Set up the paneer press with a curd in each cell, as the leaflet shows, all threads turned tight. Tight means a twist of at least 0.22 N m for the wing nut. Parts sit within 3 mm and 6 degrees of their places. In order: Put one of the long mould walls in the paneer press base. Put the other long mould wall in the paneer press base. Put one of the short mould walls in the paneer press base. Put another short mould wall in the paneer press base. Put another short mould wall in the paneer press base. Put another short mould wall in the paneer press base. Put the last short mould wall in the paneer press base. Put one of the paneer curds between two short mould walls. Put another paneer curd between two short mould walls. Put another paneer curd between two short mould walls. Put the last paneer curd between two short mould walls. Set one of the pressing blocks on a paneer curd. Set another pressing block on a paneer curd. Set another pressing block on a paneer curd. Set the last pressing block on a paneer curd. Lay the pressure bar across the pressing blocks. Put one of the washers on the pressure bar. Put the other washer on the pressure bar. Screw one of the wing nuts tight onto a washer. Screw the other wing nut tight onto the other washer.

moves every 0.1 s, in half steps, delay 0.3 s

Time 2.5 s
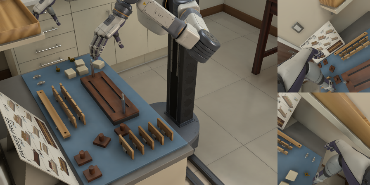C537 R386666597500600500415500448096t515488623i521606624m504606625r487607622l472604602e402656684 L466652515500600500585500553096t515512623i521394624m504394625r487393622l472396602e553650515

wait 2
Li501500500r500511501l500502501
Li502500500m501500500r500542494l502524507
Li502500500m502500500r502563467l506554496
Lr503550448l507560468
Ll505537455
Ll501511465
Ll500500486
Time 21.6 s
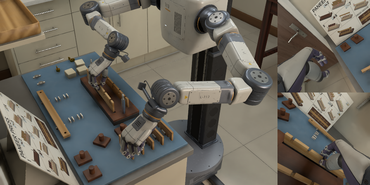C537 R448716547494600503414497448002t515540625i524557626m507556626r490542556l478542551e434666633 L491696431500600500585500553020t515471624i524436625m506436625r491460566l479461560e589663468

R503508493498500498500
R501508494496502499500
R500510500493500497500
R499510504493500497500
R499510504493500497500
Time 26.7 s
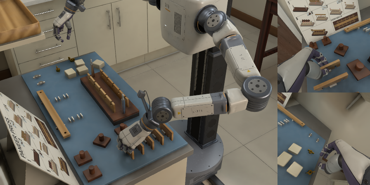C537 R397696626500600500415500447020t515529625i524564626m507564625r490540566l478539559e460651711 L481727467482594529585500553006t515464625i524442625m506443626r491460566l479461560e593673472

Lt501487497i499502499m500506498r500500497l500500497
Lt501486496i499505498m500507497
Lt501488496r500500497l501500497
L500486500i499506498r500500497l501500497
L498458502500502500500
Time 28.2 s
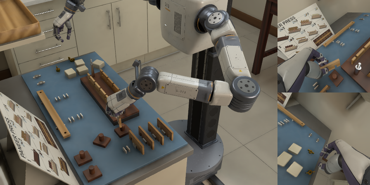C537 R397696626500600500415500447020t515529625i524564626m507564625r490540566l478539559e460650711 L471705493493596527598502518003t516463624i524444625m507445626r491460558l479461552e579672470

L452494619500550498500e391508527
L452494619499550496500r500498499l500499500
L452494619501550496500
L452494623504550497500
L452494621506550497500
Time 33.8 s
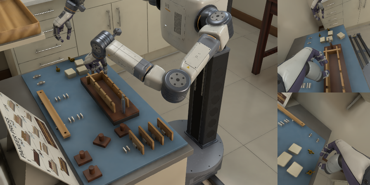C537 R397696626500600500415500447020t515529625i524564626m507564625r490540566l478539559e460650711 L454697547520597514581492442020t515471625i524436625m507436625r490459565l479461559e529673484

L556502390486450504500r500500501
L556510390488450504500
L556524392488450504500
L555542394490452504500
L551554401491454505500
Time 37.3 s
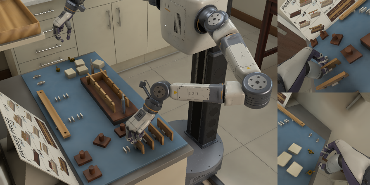C537 R397696626500600500415500447020t515529625i524564626m507564625r490540566l478539559e460651711 L490725474500600500585500553004t515462624i524443625m506443625r490460560l479461554e593668470

L462400579500540500500
L459404585500542500500r499499499l500499499
L459408585500544498500e426486491
L456426594500548498500e416490495
L449456605500554500500r500499499l500499499e413498499
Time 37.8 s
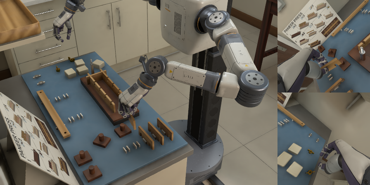C537 R397696626500600500415500447020t515529625i524564626m507564625r490540566l478539559e460651711 L484701487500600500595500531004t515462624i524443625m506443625r491459557l479460552e587665469

L447488613502558500500
L443504618502560500500
L445514618502560500500
L445522618500560500500
L443526618500560502500
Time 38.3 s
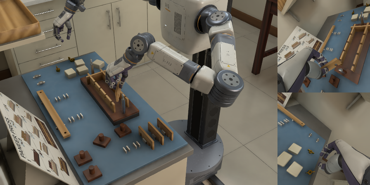C537 R397696626500600500415500447020t515529625i524564626m507564625r490540566l478539559e460651711 L472689513501600500599499486004t515462624i524443625m506443625r490458556l478458551e566664468

L443526618502560502500
L445526616502560500500
L445526616500560500500
L451528603500552502500
L462530581500540502500e436510554
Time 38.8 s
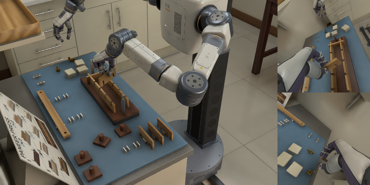C537 R397696626500600500415500447020t515529625i524564626m507564625r490540566l478539559e460651711 L458694543501600500579500438004t515462624i524443625m506443625r490458556l478458551e540670477

L477536550500526502500e463510536
L491540522
L499536504
L500520498502500500500
hold
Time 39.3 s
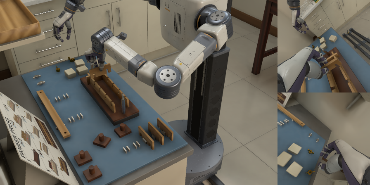C537 R397696627500600500415500447020t515529625i524564626m507564625r490540566l478539559e460650711 L448702563500600500552499414004t515462624i524443625m506443625r490458556l478458551e520673491

hold
hold
L502502498509500507500
L504508497520498513500
L505518495527498516500
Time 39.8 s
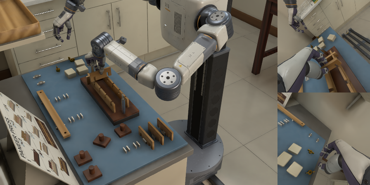C537 R397696626500600500415500447020t515529625i524564626m507564625r490540566l478539559e460650711 L448706563500600500551500414004t515462624i524443625m506443625r490458556l478458551e520676492

L503526493525500516500
L501530496516500510500
L500530500
L500522500502500500500
L502514498
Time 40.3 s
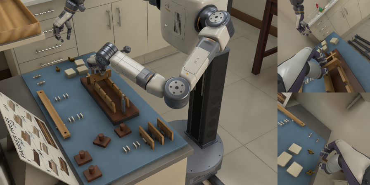C537 R397696626500600500415500447020t515529625i524564626m507564625r490540566l478539559e460650711 L448710563490598517550520416004t515462624i524443625m506443625r490458556l478458551e529684490

L503510495t501490497r500499500
L503510495496500499500
L500512502487500492500
L495514507478500487500
L495522507478500487500
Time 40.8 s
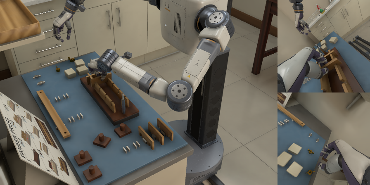C537 R397696626500600500415500447020t515529625i524564626m507564625r490540566l478539559e460650711 L449714563489598519550521416004t515462624i524444625m506443625r490457556l478458551e531688490

L497524505484500490500
L500516502
hold
L500500500498500500500
hold
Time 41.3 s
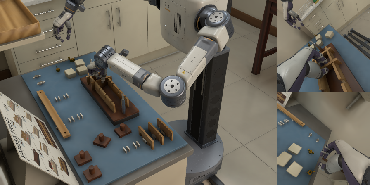C537 R397696626500600500415500447020t515529625i524564626m507564625r490540566l478539559e460650711 L448719563498600504551505414004t515462624i524443626m506443625r490457556l478458551e525685492

hold
Lt501495499i499503499m500503499
Lt499500500i500501500m500501500
Lt500502500i500498500m500498500
Lt500504500i500496500m500495500
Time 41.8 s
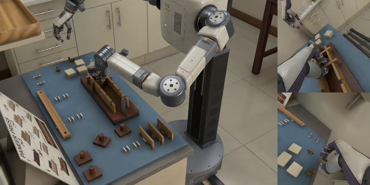C537 R397696626500600500415500447020t515529625i524564626m507564625r490540566l478539559e460650711 L448719563498600503551504414004t515462624i524443626m506443625r490457556l478458551e525684493

Lt500506500i500494500m500494500r500501502l500501501
Li500495500m500496500r500500504l501503503
Lt500503500r500501504l500501504
Lr500503504l500501503
L500484500r500503504l501501505
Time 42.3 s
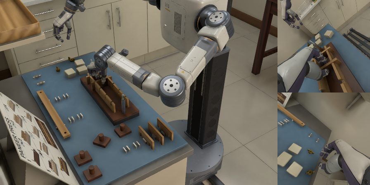C537 R397696626500600500415500447020t515529625i524564626m507564625r490540566l478539559e460650711 L448719563498600503551504414015t515468625i524438626m507438625r490457557l478459551e525684493

L502456498i500501500r500501505
L513436478500488500500t500501500i500499500m500499500l501500504
L534438446500470498500r500500502
L552448415502454498500m500499500r500500501l500500501e576470432
L561456399502446498500
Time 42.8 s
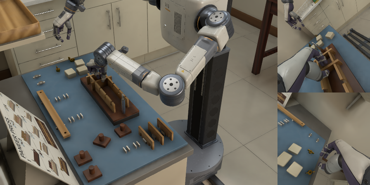C537 R397696626500600500415500447020t515529625i524564626m507564625r490540566l478539559e460650711 L449714563498600503552504415017t515469625i524437626m507437625r490460565l479461558e524683492

L564460393500442498500
L567464395499442496500
L565466397499442496500
L565468397499442496500
L565474395499442496500
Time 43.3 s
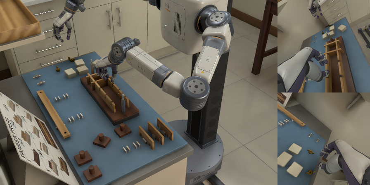C537 R397696626500600500415500447020t515529625i524564626m507564625r490540566l478539559e460651711 L462702540498600503582503444019t515470625i524436626m507436625r490460566l479461560e542676477

L566488393499442496500
L566508393498442498500
L563530397498444498500
L560548402498448498500
L557562408500450498500e588480509
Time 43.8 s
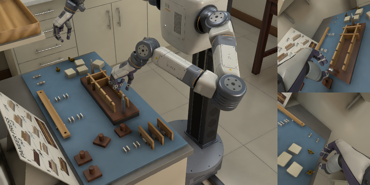C537 R397696626500600500415500447020t515529625i524564626m507564625r490540566l478539559e460651711 L479696514499600502600501491019t515470625i524436626m507436625r490460566l479461560e569669469

L555570413500452498500
L553570413498452498500
L547560426498460498500
L534542446498470498500
L519526469500482500500
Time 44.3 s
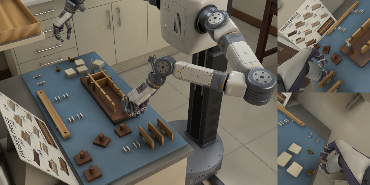C537 R397696626500600500415500447020t515529625i524564626m507564625r490540566l478539559e460650711 L494709490499600501593500536019t515470625i524436626m507436625r490460566l479461560e594664470

hold
hold
L500500500
hold
L500502500
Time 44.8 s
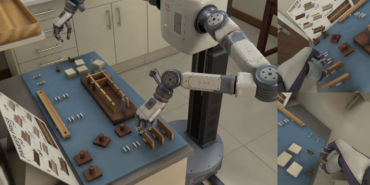C537 R397696626500600500415500447020t515529625i524564626m507564625r490540566l478539559e460650711 L500717480500600501585500553019t515470625i524436626m507436625r490460566l479461560e602662472

L500516500
L500530502
L500538502
L500536500t500494500i500506500m500505500
L500528500
L500518500t500494500i500506500m500505500
Lt500494500i500506500m500506500
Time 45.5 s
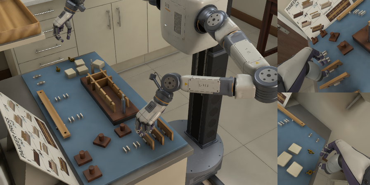C537 R397696626500600500415500447020t515529625i524564626m507564625r490540566l478539559e460650711 L500722480500600500585500553019t515470625i524436626m507436625r490460566l479461560e601664472

L498504500t500495500i500506500m500505500
Lt500500499i499502500
Lt501494497i499503498m499502498
Lt501489496i499505498m499503498r500500497l500500498
Lt502486496i499506498m499504498l501500497
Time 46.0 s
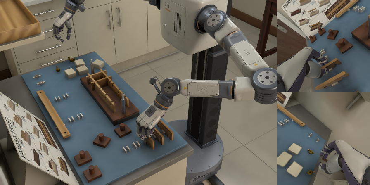C537 R397696626500600500415500447020t515529625i524564626m507564625r490540566l478539559e460650711 L500726480500600500585500552005t515464625i525444626m507443626r490460566l479461560e601665472

Lm500505498r500500497
Li498507497r500500497l501499497
Lr500500497
L500484500t501488496r500500497l500500498
L500456502r500500497l500500498
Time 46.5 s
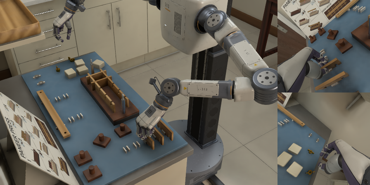C537 R397696626500600500415500447020t515529625i524564626m507564625r490540566l478539559e460650711 L500726480500600500585500552004t515462624i524444626m506444625r490460563l479461557e601665472

L490428516498510500500
L473412545500528498500i499506498r500499498l500499498
L458408567500544498500
L449412579500552500500e443498485
L446414583500554500500r499499499l500499499e427502485
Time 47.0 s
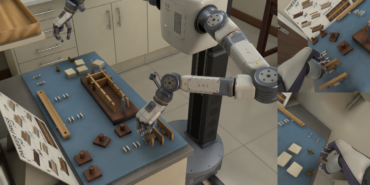C537 R397696626500600500415500447020t515529625i524564626m507564625r490540566l478539559e460650711 L499719481500600500586500551003t515462624i524444626m506444625r491460559l479460553e601663472

L446414585500554500500e413504487
L445426587502556500500e405506490
L441444592502560500500r500499499l500499499
L436466599502564500500
L433492605500568500500
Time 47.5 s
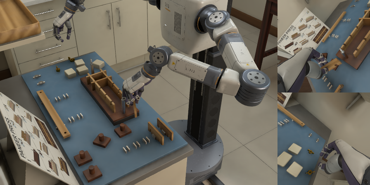C537 R397696626500600500415500447020t515529625i524564626m507564625r490540566l478539559e460650711 L487697500500600500599500511003t515462624i524444626m507444625r490459557l478459552e585664468

L432512610500570500500
L434528607502570500500
L435536603502566502500
L437540601502564502500
L445538587500556502500
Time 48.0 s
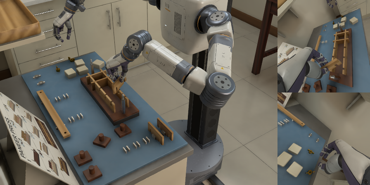C537 R397696626500600500415500447020t515529625i524564626m507564625r490540566l478539559e460650711 L472690525501600500590499456003t515462624i524444626m507443625r490458556l478458551e557668470

L458538567500544500500
L474540542500528500500
L489542520e488516514
L499536504500504502500e506512501
hold
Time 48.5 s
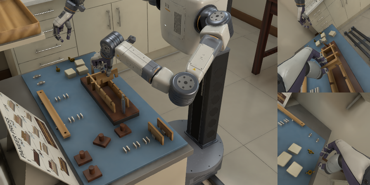C537 R396696626500600500415500447020t515529625i524564626m507564625r490540566l478539559e460650711 L457699548501600500556499417003t515462624i524444626m507443625r490458556l478458551e532674483

hold
L500500500
hold
L500502500502498502500
L500504498507496507500
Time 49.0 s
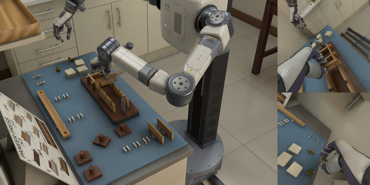C537 R397696626500600500415500447020t515529625i524564626m507564625r490540566l478539559e460650711 L456706551500600500551500414003t515462624i524444626m507443625r490458556l478458551e531677484

L502510498514494514500
L503518495521494517500
L503526495523496515500
L502530498516500510500t503489496m499506497r500499499
L500530500
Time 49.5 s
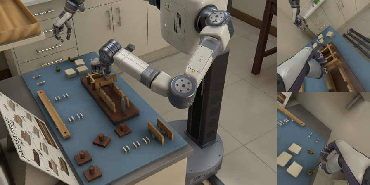C537 R397696626500600500415500447020t515529625i524564626m507564625r490540566l478539559e460650711 L455707551496600505553506415003t515462624i524444626m507443625r490458556l478458551e534679484

L500522500
L502514498
L503508495
L503510495495500497500
L500514500487500492500
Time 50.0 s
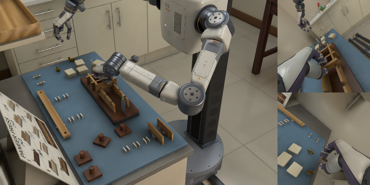C537 R397696626500600500415500447020t515529625i524564626m507564625r490540566l478539559e460650711 L456713551489598516553519417003t515462624i524444626m506444625r490457555l478458551e541687483

L495516507480500487500
L495522507480500487500
L496524503484500490500
L498516502491500495500
hold
